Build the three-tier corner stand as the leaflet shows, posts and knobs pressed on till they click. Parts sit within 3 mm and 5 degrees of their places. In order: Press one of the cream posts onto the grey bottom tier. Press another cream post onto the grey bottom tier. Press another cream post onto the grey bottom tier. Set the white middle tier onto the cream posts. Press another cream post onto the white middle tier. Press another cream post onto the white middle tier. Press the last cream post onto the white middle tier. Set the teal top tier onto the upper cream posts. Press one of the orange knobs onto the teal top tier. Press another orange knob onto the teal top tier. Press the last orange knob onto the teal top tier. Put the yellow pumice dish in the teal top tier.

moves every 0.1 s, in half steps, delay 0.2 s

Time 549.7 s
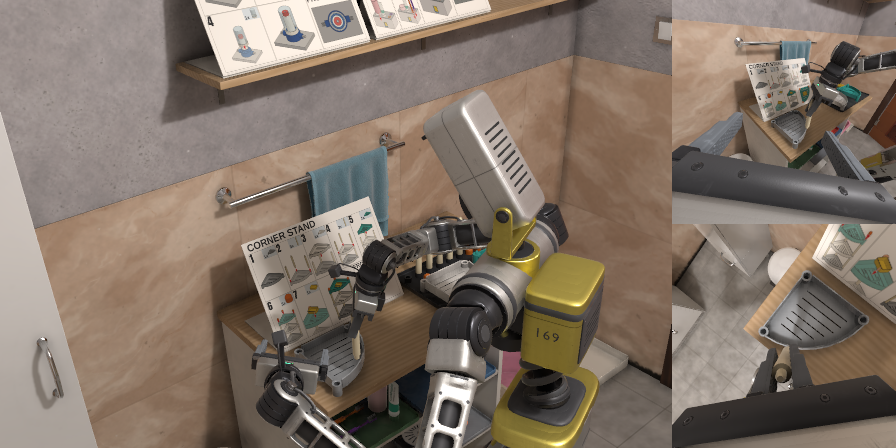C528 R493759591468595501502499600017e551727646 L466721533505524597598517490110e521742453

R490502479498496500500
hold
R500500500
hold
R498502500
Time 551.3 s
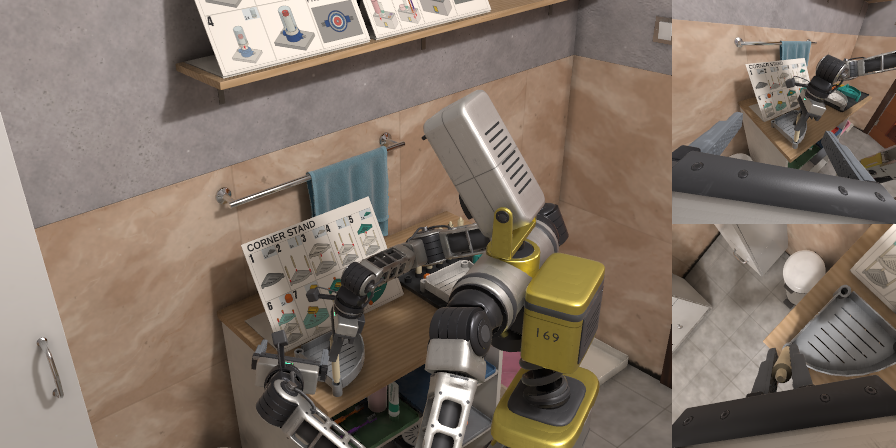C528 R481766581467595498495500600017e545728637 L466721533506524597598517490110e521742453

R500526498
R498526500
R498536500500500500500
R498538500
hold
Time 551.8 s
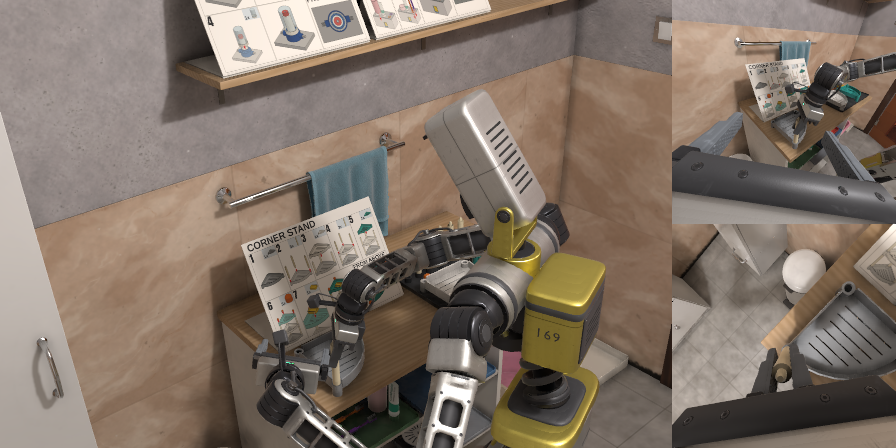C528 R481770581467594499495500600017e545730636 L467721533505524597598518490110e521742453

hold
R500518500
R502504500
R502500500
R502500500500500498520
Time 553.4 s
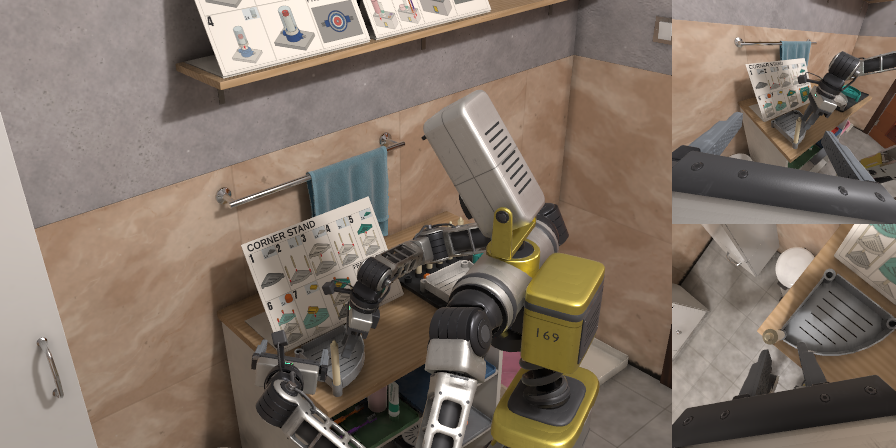C528 R492762585466594502505499600037e548729642 L466721533506524597598517490110e521742453

R550486599500522500497
R547490601500520500500
R546492599500520500500
R546492599502520500500
R546490599502522500500
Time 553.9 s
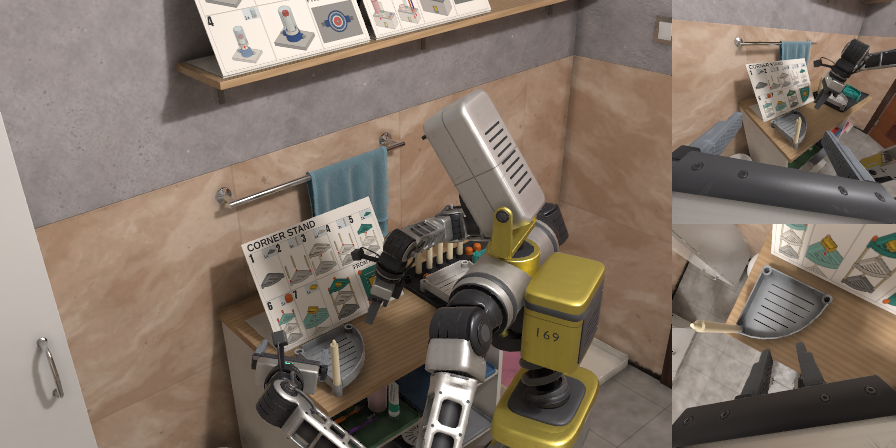C528 R506756608466594509525500597034e565725660 L466721533506524597598517490110e521742453

R546490599500522500500
R546490599500520500497
R546490599500520500500
R546490599500522500500
R546490599502522500500
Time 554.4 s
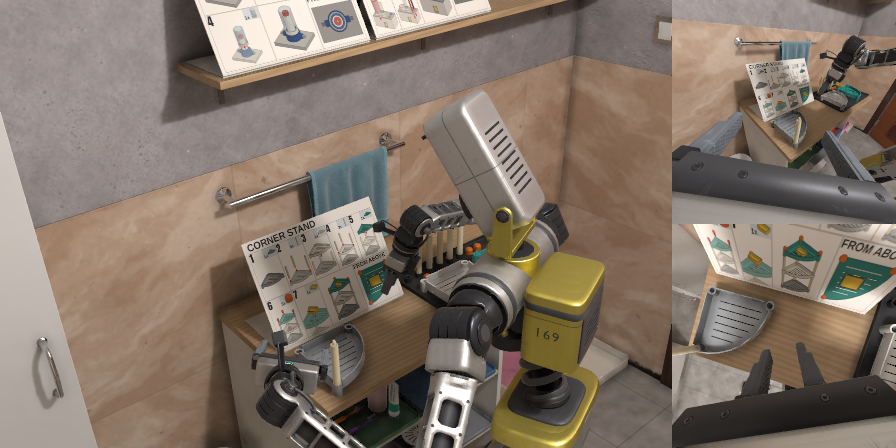C528 R519754635468594515543500590031e589721672 L466721533506524597598517490110e521742453

R546490599502520500500
R546490599500520500500
R546490599500520500500
R546490599500522500500
R546490597502522500497
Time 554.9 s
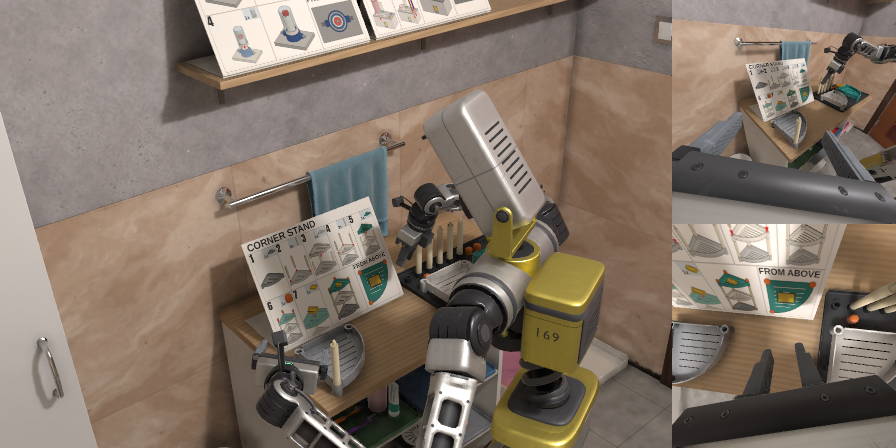C528 R531751662472594521560500580031e613713675 L466721533506524597598517490110e521742453

R546496599502522500500
R544504598500520502500
R535520593500520502500
R525536583502520500500
R515538558502516500500
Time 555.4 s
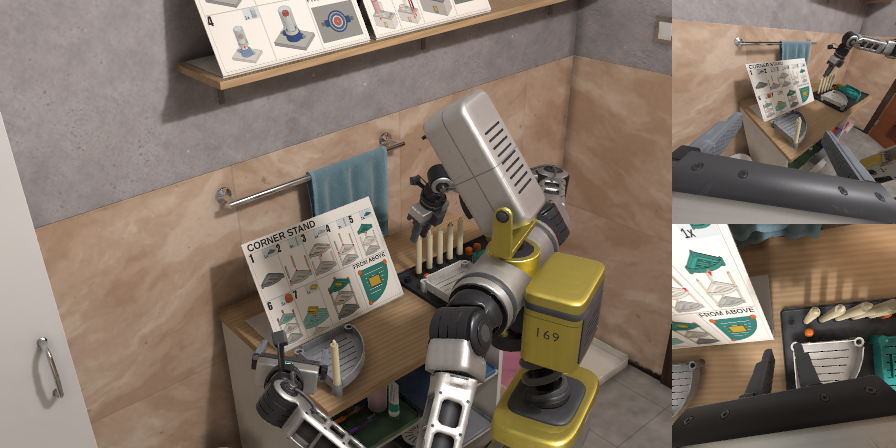C528 R543749689476593527574500567028e628706672 L466721533506524597598517490110e521742453

R508530535500510500500
R503516516
hold
hold
R500500500
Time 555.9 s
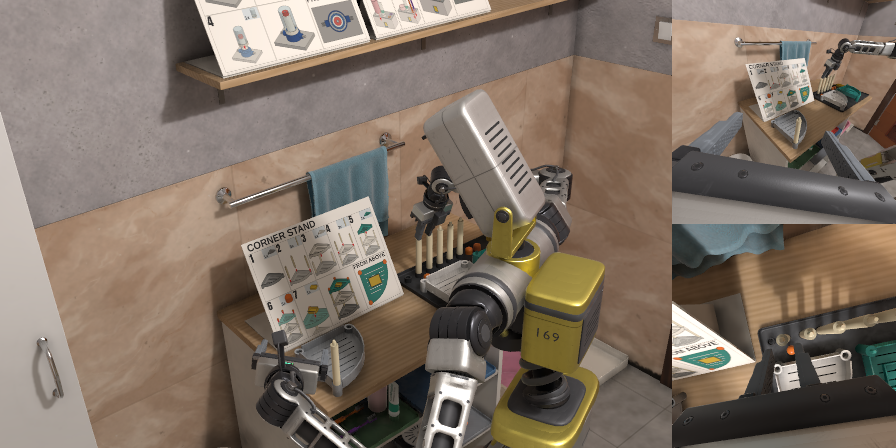C528 R547757703479593529582500557028e629707672 L466721533506524597598517490110e521742453

R500502500
R497512505
R493526507
R490538512
R490546514
R491550516500502500500
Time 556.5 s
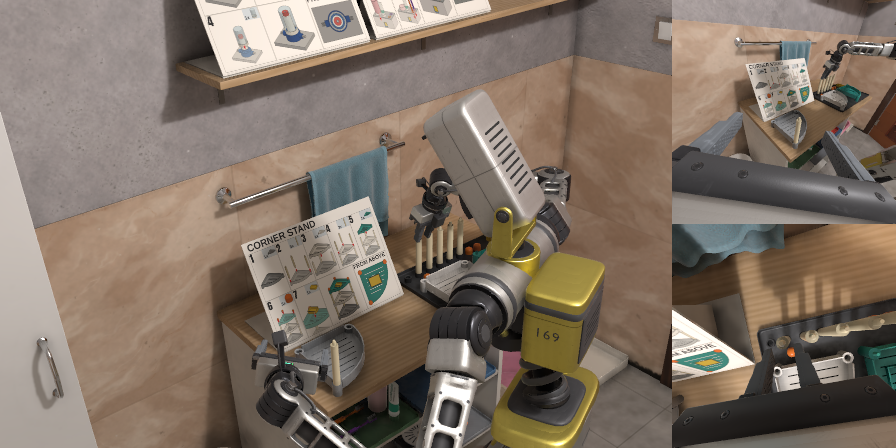C528 R547760704479593529582500558028e628708672 L466721533506524597598517490110e521742453

R491546516
R490536512e486510502
R493526507e490506502
R496514503e496502501
hold
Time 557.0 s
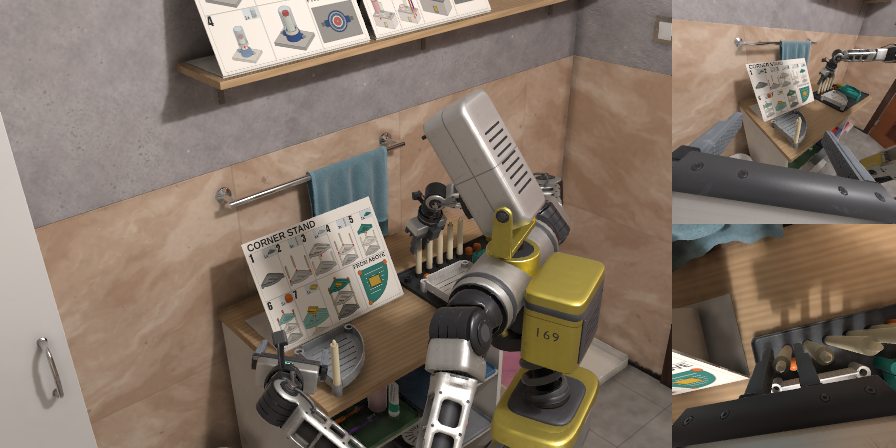C528 R544772708480593529582500557028e624712673 L466721533506524597598517490110e521742453

R500498502
R500498502500500500472
hold
R500500500
hold
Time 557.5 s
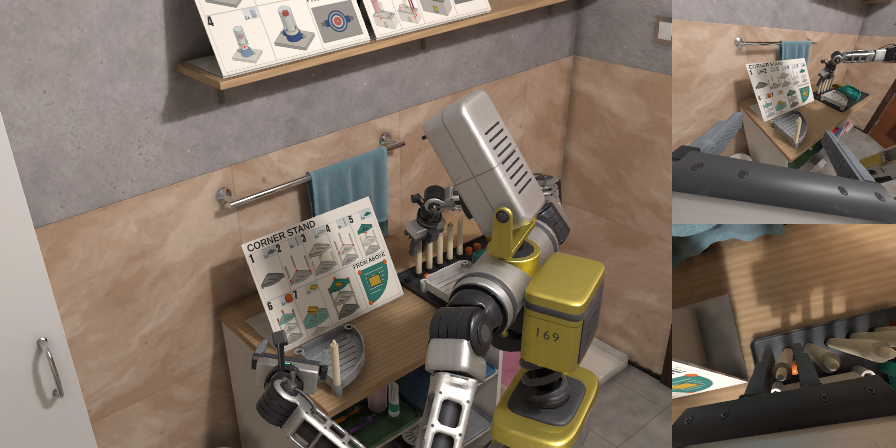C528 R543774708480593530582500557026e624712673 L466721533506524597598517490110e521742453

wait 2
R500480500
R500458498500498500500
R494434487500490500500
R485424470500484500500
R472432444500482500500
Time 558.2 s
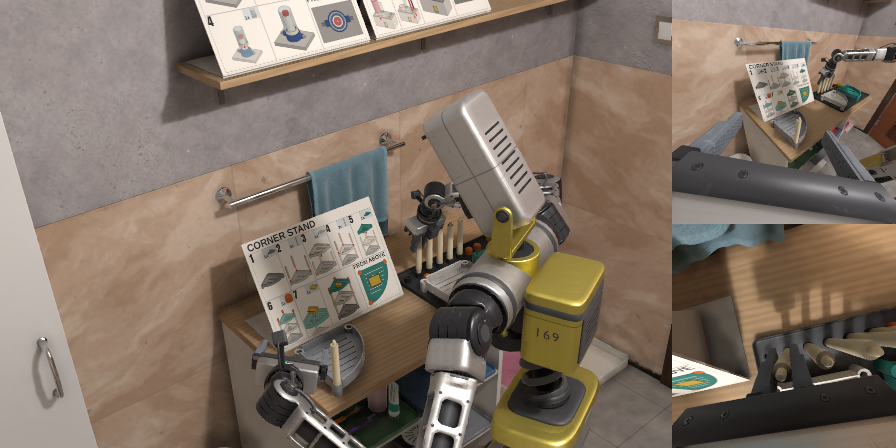C528 R543769708479593529582500557017e624711673 L466721533506524597598517490110e521742453

R460452422500480500500
R449472410500480500500
R445482406500482500500
R441490407500482500500
R437496410500482500500
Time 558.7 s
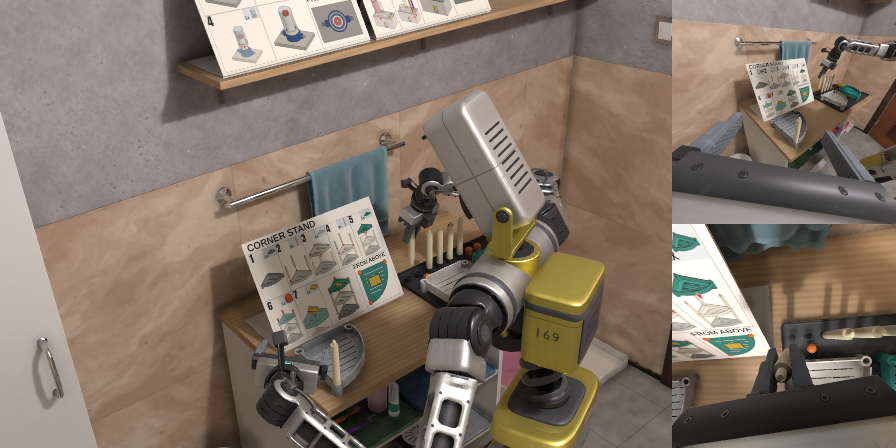C528 R535754692475593526571500570017e621710674 L466721533506524597598517490110e521742453

R430502413498482500500e425520503
R424504418498482500500
R423508420500482500500
R423510420500482500500
R423510422500482500500
